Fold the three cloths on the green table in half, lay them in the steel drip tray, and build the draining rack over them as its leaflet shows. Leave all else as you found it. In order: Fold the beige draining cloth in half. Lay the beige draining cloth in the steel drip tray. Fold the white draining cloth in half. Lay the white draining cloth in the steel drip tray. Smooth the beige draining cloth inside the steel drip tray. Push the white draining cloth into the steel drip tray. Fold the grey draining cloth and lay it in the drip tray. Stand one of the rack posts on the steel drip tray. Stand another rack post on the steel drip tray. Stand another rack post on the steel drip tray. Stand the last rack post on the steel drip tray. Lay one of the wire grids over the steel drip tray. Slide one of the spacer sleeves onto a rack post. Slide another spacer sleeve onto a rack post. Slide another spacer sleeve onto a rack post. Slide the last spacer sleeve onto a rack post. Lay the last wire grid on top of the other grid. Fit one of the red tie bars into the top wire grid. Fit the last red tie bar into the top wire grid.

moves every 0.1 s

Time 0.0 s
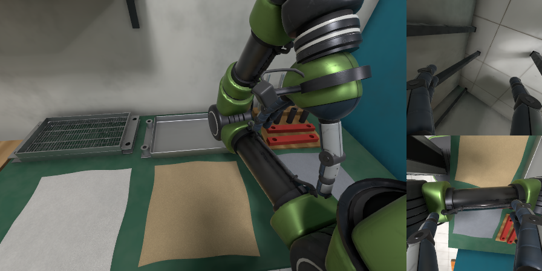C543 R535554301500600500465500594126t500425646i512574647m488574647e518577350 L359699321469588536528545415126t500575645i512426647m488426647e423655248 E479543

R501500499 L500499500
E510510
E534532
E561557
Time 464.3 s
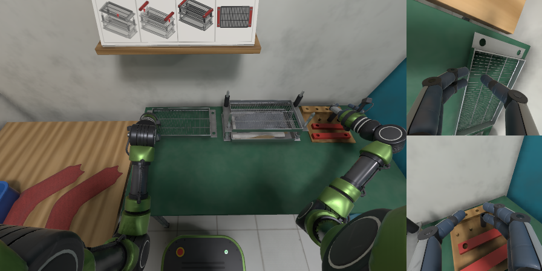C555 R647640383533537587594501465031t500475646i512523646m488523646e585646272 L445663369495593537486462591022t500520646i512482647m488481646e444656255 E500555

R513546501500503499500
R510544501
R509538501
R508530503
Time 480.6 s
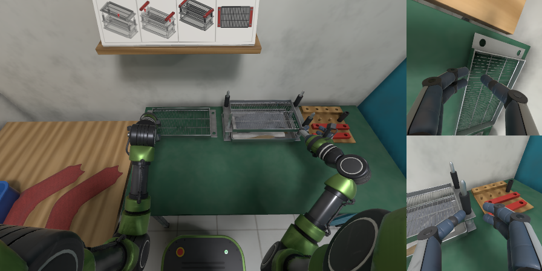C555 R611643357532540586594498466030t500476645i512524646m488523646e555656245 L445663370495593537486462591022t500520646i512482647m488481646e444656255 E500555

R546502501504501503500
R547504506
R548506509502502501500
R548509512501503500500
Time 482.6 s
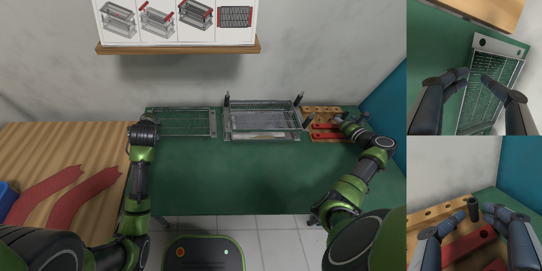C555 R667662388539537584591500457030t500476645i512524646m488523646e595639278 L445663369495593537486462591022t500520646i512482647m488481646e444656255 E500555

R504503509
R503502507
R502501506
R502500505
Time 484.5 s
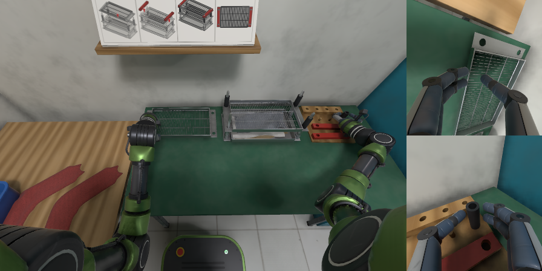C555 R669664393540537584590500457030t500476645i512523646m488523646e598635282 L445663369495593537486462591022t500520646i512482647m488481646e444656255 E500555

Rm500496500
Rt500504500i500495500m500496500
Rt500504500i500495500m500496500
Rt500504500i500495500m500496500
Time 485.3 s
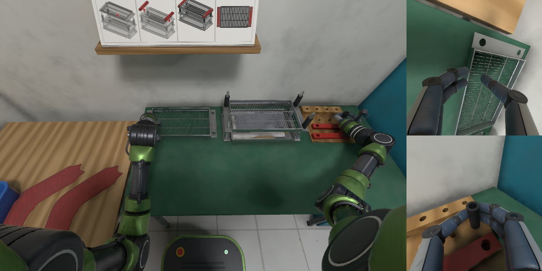C555 R669664393540537584590500457017t500482645i512516647m488516647e598635282 L445663369495593537486462591022t500520646i512482647m488481646e444656255 E500555

Rt500509497i500494498m500494498
Ri500493498m500494498
hold
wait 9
R500494499
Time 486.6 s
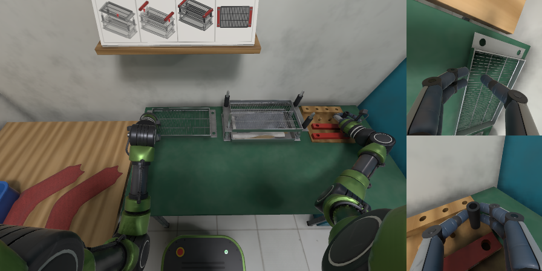C555 R669664393540537584590500457016t500483645i512516647m488516647e598635282 L445663369495593537486462591022t500520646i512482647m488481646e444656255 E500555

R499488499
R499482499
R499478499
R499474499
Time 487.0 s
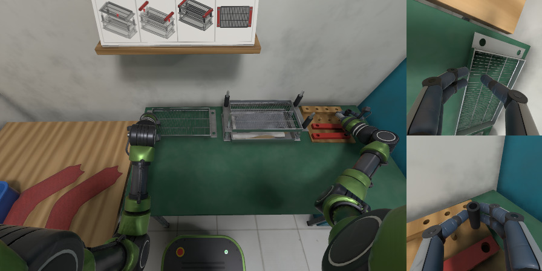C555 R669660393540537584590500457016t500483645i512516647m488516647e598636282 L445663369495593537486462591022t500520646i512482647m488481646e444656255 E500555

R498470499
R495467498
R490464497
R484461495
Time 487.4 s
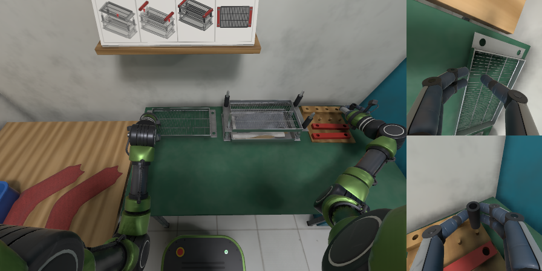C555 R668649393540537584590500457016t500483645i512516647m488516647e597636281 L445663369495593537486462591022t500520646i512482647m488481646e444656255 E500555

R479460494
R474461493
R471462493500499500500
R466464492500498500500
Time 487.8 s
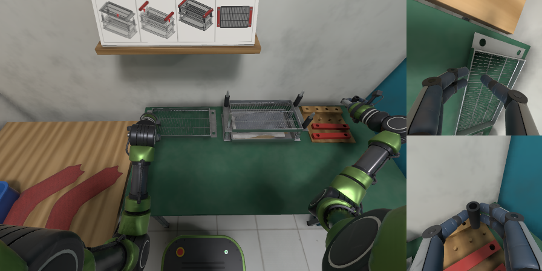C555 R660636391539538584591500458016t500483645i512516647m488516647e593639280 L445663369495593537486462591022t500520646i512482647m488481646e444656255 E500555

R461464491500497500500
R454465491500496500500
R450466490500495500500
R445470490501494500500
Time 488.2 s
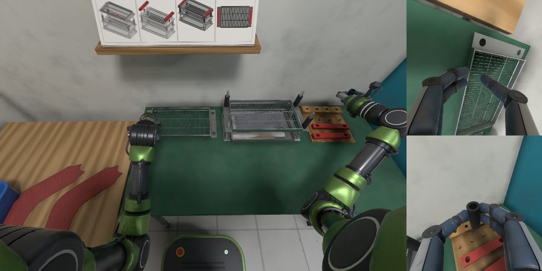C555 R646625388536538585592500461016t500483645i512516647m488516647e588642278 L445663369495593537486462591022t500520646i512482647m488481646e444656255 E500555

R443475490501493500500
R442481491500492500500
R441485491500491500500
R440490491500490500500
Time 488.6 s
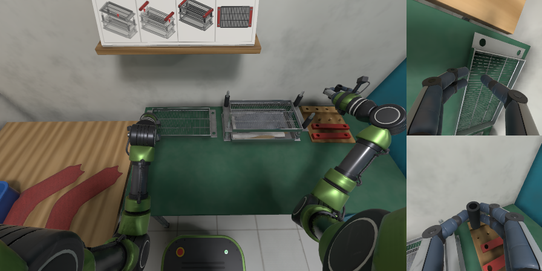C555 R629618385530538588595500468016t500483645i512516647m488516647e581646276 L445663369495593537486462591022t500520646i512482647m488481646e444656255 E500555

R439492492500490500500
R437493492500490500500
R436494493500490500500
R436495493500489500500
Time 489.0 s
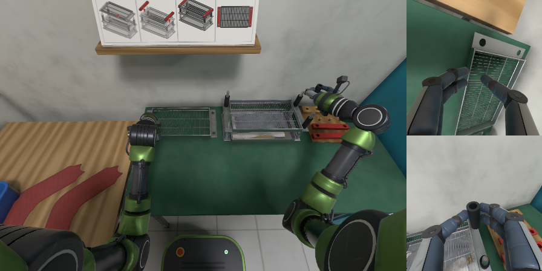C555 R605615383519538591598500480016t500483645i512516647m488516647e574649274 L445663369495593537486462591022t500520646i512482647m488481646e444656255 E500555

R437496492500489500500
R438497491500489500500
R439498491501490500500
R440499491501490500500
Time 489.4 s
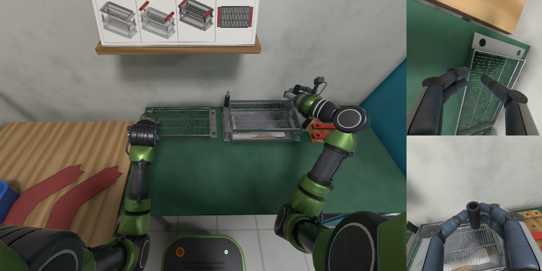C555 R584614380508538592600499492016t500483645i512516647m488516647e568651271 L445663369495593537486462591022t500520646i512482647m488481646e444656255 E500555

R442499491501490501500
R444499491500491501500
R445499491500491501500
R447499490500492500500
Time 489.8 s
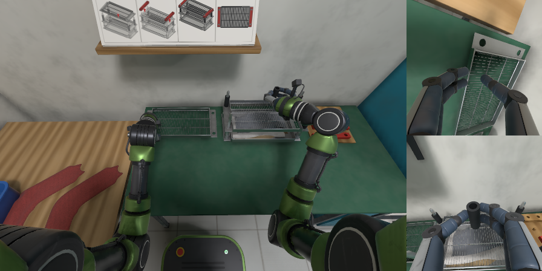C555 R564614378498537593600500502016t500483645i512516647m488516647e562653267 L445663369495593537486462591022t500520646i512482647m488481646e444656255 E500555

R449499490500493500500
R452499490500494500500
R455499489500494500500
R459499489500495500500
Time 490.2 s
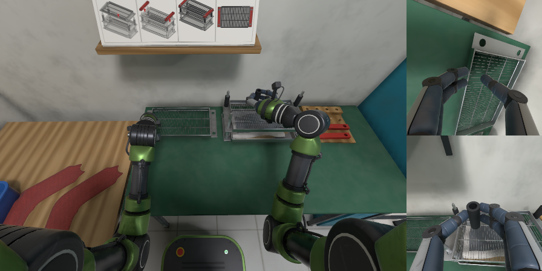C555 R547614375491538592600500510016t500483645i512516647m488516647e558654265 L445663369495593537486462591022t500520646i512482647m488481646e444656255 E500555

R462499489500495500500t500507498m500493497
R465499489499496499500
R468500489
R472499490499497499500
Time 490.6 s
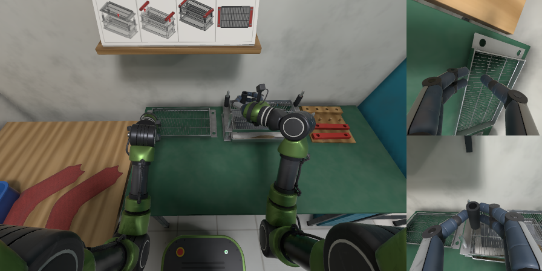C555 R535614372487538591599499514016t500482645i512515647m488515646e555654263 L445663369495593537486462591022t500520646i512482647m488481646e444656255 E500555

R476499491
R480499492500498500500
R485499493500498500500
R491499495
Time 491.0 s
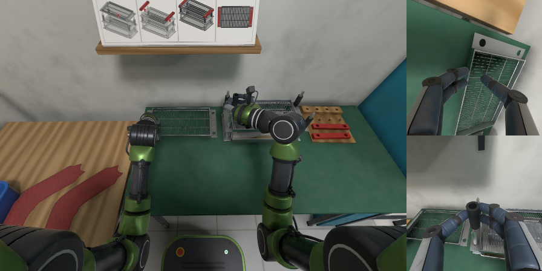C555 R528614369485539591599499516016t500482645i512515647m488515646e554655261 L445663369495593537486462591022t500520646i512482647m488481646e444656255 E500555

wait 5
R500500499
hold
hold
R501501499
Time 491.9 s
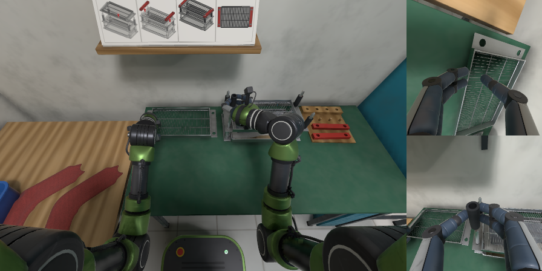C555 R527614369485539591598499517016t500482645i512515647m488515646e553655261 L445663369495593537486462591022t500520646i512482647m488481646e444656255 E500555

R501504498
R501506498501500501500
R501506498
R501506498502501501500m500495498
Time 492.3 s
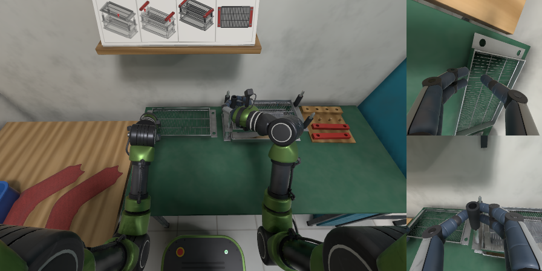C555 R527616368484538591598499517016t500482645i512515647m488515646e554655259 L445663369495593537486462591022t500520646i512482647m488481646e444656255 E500555

R500507498
R500507499
R500507499500500500500
R500506499
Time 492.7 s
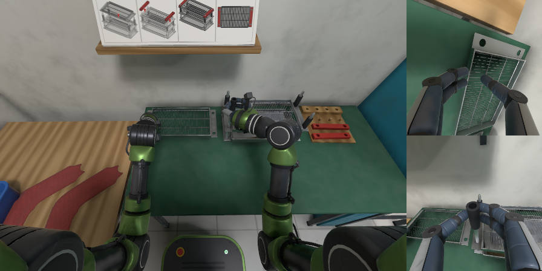C555 R527619368485537592599500517016t500482645i512515647m488516646e553656256 L445663369495593537486462591022t500520646i512482647m488481646e444656255 E500555

R500507499
R500507499
R500507499
R500506499
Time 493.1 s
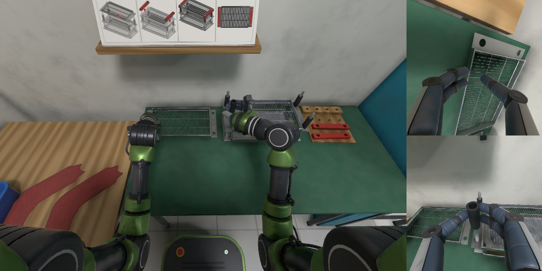C555 R527621368485537591599500517016t500482645i512515647m488516646e553656254 L445663369495593537486462591022t500520646i512482647m488481646e444656255 E500555

R500506499
R500506499
R500507499
R500507499
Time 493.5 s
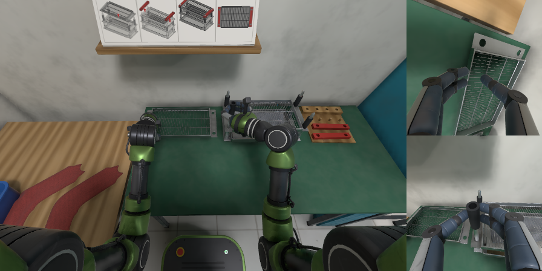C555 R527624368485537592599500517016t500482645i512515647m488516646e554656252 L445663369495593537486462591022t500520646i512482647m488481646e444656255 E500555

R500507499
R500507499
R500507499
R500506499
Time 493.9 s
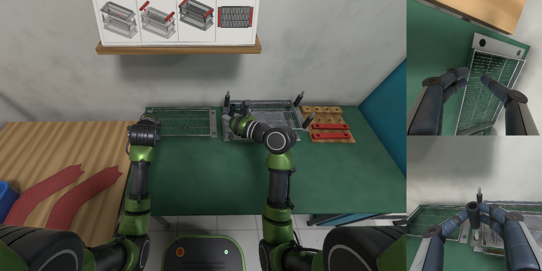C555 R527626368485537592599500517016t500482645i512515647m488516646e554656250 L445663369495593537486462591022t500520646i512482647m488481646e444656255 E500555

R500506498
R500506498
R500507498
R500507499
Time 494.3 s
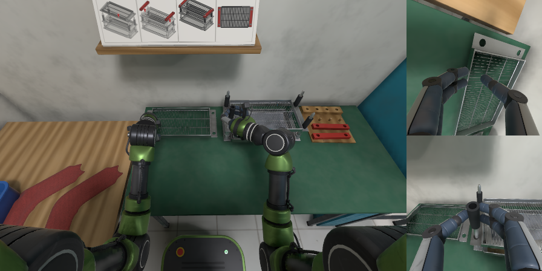C555 R527628368485537591599500517016t500482645i512515647m488516646e554656249 L445663369495593537486462591022t500520646i512482647m488481646e444656255 E500555

R500507499
R500507499
R500507499
R500507499
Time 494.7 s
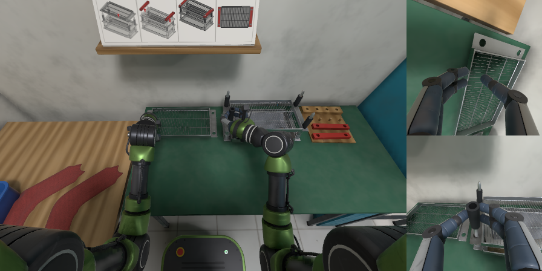C555 R527631368485537592599500517016t500482645i512515647m488516646e554656247 L445663369495593537486462591022t500520646i512482647m488481646e444656255 E500555

R500506499
R500506499
R500506499
R501507499
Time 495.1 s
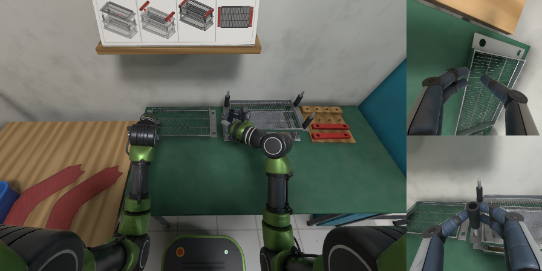C555 R527633368485537591599500517016t500482645i512515647m488516646e554656246 L445663369495593537486462591022t500520646i512482647m488481646e444656255 E500555

R500507499
R500507499
R500507499
R500507499
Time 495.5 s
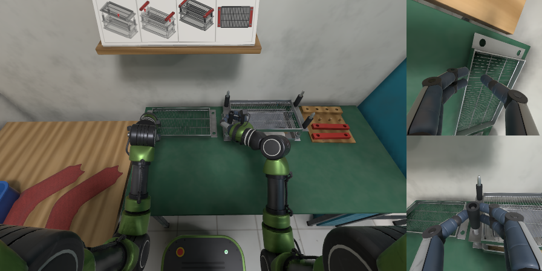C555 R527636368485537591599500517016t500482645i512515647m488516646e554656244 L445663370495593537486462591022t500520646i512482647m488481646e444656255 E500555

R500506499
R500506499
R500506498
R500507498
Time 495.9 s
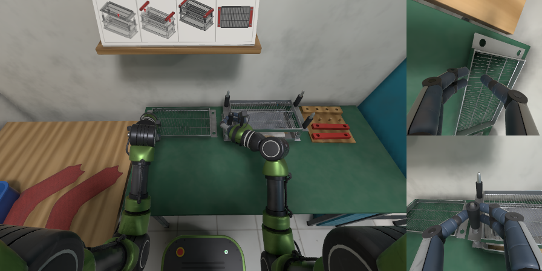C555 R527639368485537592599500517016t500482645i512515647m488516646e554656243 L445663370495593537486462591022t500520646i512482647m488481646e444656255 E500555

R500507499
R500507499
R500506499
R500506499
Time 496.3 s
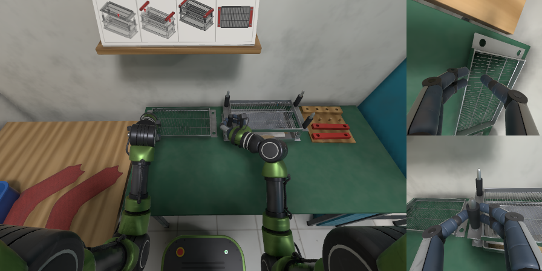C555 R527641368485537591599500517016t500482645i512515647m488516646e554656242 L445663370495593537486462591022t500520646i512482647m488481646e444656255 E500555

R501506499
R500507499
R500506499
R500505499
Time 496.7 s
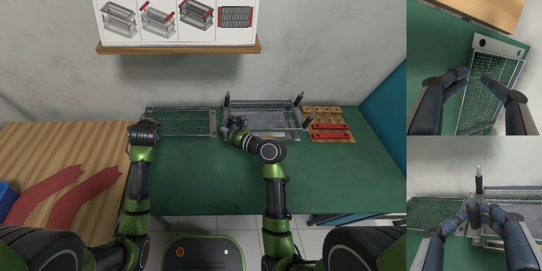C555 R527644368485537592599500517016t500482645i512515647m488516646e554656241 L445663370495593537486462591022t500520646i512482647m488481646e444656255 E500555

R500504499
R500504499t500508497i500493497m500495499
R500503499
R500503499
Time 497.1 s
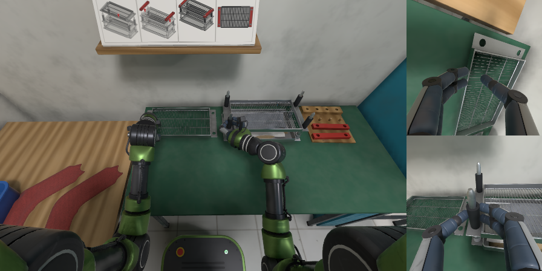C555 R527645368485537592599500517016t500483645i512515646m488516646e554656240 L445663370495593537486462591022t500520646i512482647m488481646e444656255 E500555

R500503499
R500499499
hold
hold
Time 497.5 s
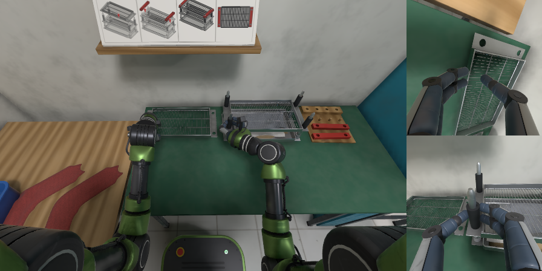C555 R527645369485537592599500517016t500483645i512516646m488516646e554656240 L445663370495593537486462591022t500520646i512482647m488481646e444656255 E500555

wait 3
Rt500505498i500495498m500497499
Rt500501500i500499500m500499500
Rt500499500i500501500m500501500
Rt500498500i500502500m500503500
Rt500497500i500504500m500504500
Rt500495500i500506500m500506500
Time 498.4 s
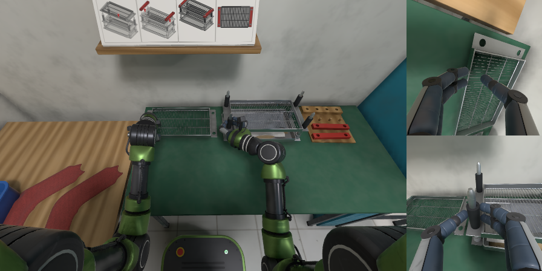C555 R527645368485537591599500517021t500480645i512518646m488518646e554656240 L445663370495593537486462591022t500520646i512482647m488481646e444656255 E500555

Rt500495500
hold
Ri500502500
hold
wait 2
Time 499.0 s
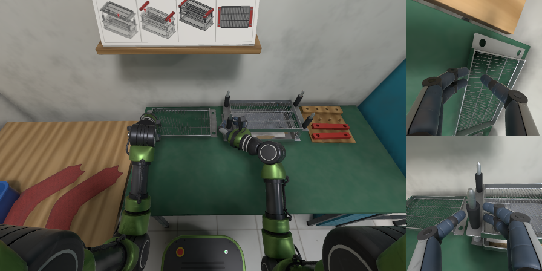C555 R527645368485537591599500517031t500475645i512523647m488523647e554656240 L445663370495593537486462591022t500520646i512482647m488481646e444656255 E500555

R502499492 Lt500499500i500501500
R503498484 Lt500494498i500505499m500504499
R504497479 Lt500497500i500502500m500503500
R503497479 Lt500493498i500505499m500505499
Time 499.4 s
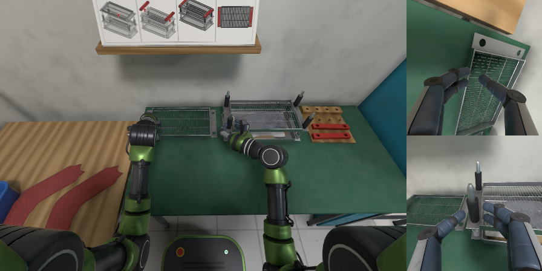C555 R528644364485537592599500517031t500475645i512523647m488523647e554656236 L445663369495593537486462591015t500516645i512484646m488484646e444656255 E500555

R501497483501499497500 Lt500501501i500500501m500501501
R499499488503498494500
R496499492506496488500
R494499494508494482500 Lt500501500i500499500
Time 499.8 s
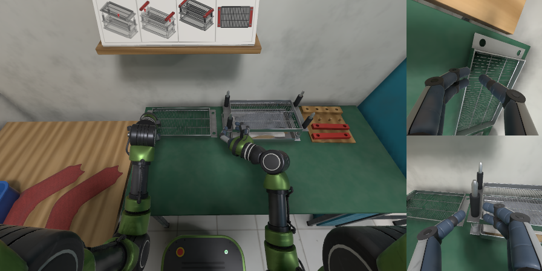C555 R527644360485535593598490519031t500475645i512523647m488523647e554656232 L445663370495593537486462591016t500517646i512484647m488484647e444656255 E500555

R492498493512491474500
R490498493514489468500
R488499493517486462500
R487499494519485457500
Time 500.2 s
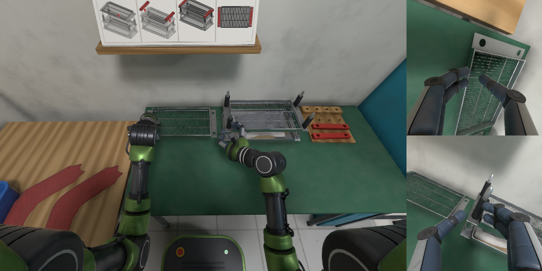C555 R524644358484524596583451526031t500475645i512523647m488523647e555656231 L445663370495593537486462591016t500517645i512484647m488484647e444656255 E500555

R487499494521483454500
R486500494521481452500
R486500495520480451500
R485501495519480452500
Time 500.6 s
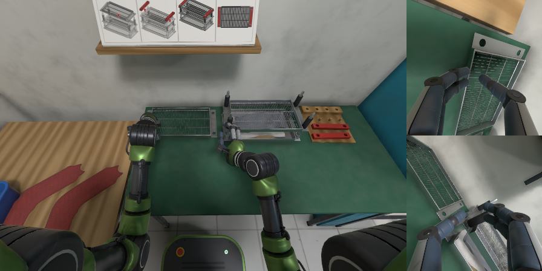C555 R520643357475513596544413523031t500475645i512523647m488523647e556655230 L445663370495593537486462591016t500517645i512484647m488484647e444656255 E500555

R484500497517480454500
R483500498514480456500
R483500499511481456500
R483500500509481455500
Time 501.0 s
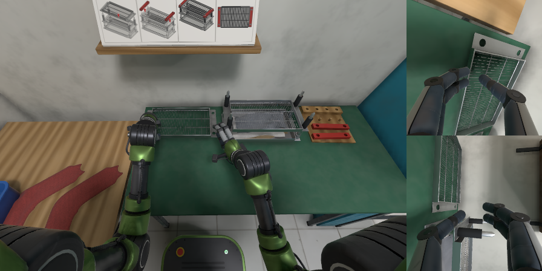C555 R513644356458515589482402508031t500475645i512523647m488523647e557656233 L445663370495593537486462591016t500517645i512484647m488484647e444656255 E500555

R483500501507482453500
R483500502505482451500
R483501503504483447500
R483501504503483444500
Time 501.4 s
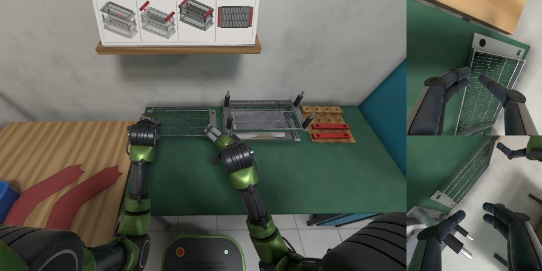C555 R507645357455537581430429492031t500475645i512523647m488523647e554656243 L445663370495593537486462591016t500517645i512484647m488484647e444656255 E500555

R483502505502484443500
R483503506500485445500 L500500499
R485505508497488451500 L500500499499500500500
R487506511494491458500 L500501500498500500500
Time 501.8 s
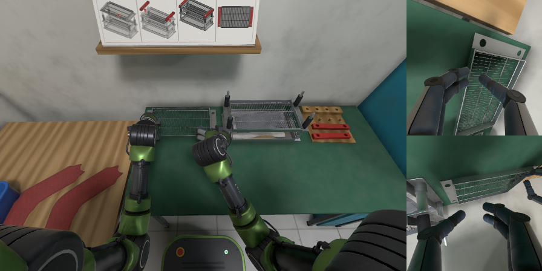C555 R502647359472561574404483478031t500475645i512523647m488523647e546655254 L445663369495593537486463592016t500517645i512484647m488484647e444656255 E500555

R490509518490494469500 L500501500
R492511525487497479500 L500502500497499499500
R495514533484501489500 L501503500497499499500
R496516538483504495500 L501503500497499500500
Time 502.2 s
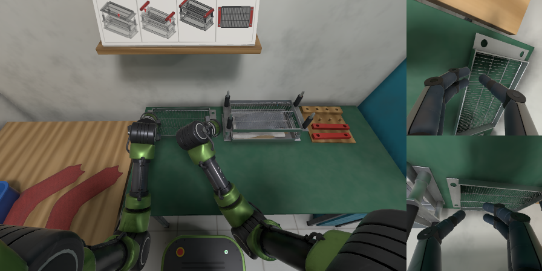C555 R500652368487577562403503476031t500475645i512523647m488523647e536652266 L445664370495594534485466593016t500517645i512484647m488484647e445655257 E500555

R497516540482505498500 L501503500497500500500
R498515539482505499500 L501502500497500500500
R502513537482504499500 L500502500497500499500
R505512535482503498500 L500502500497500499500
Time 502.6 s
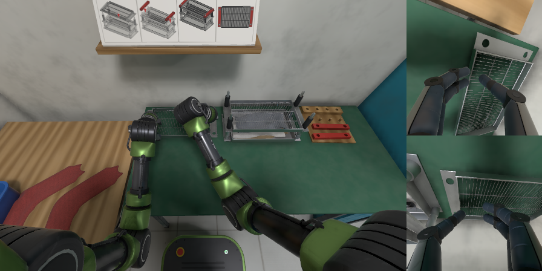C555 R499657381491589545402500481031t500475645i512523647m488523647e529644283 L445666370495595530484469594016t500517645i512484647m488484647e445655258 E500555

R507511533482502497500 L500502499497499500500
R508511531482501497500 L501502499497499500500
R509510528482501497500 L501502500497500500500
R510510526482502497500 L501501500
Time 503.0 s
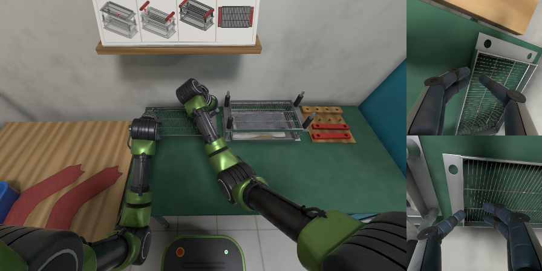C555 R501661390495596527402500483031t500475645i512523647m488523647e525633298 L445667370495596527484472595016t500517645i512484647m488484647e445655260 E500555

R510509523483502497500 L501501500498500500500
R510508520484502497500
R510506517485502498500
R510505515487502498500
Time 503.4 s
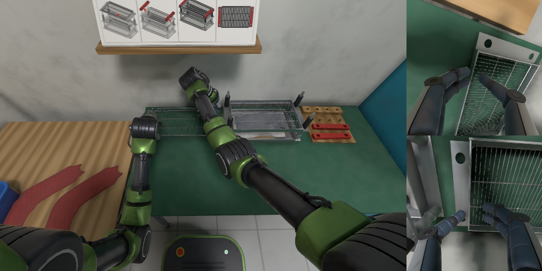C555 R505665397499600508401500485031t500475645i512523647m488523647e523618312 L445667370495597526484474595016t500517645i512484647m488484647e445655261 E500555

R507503509491502499500
hold
hold
R501499499
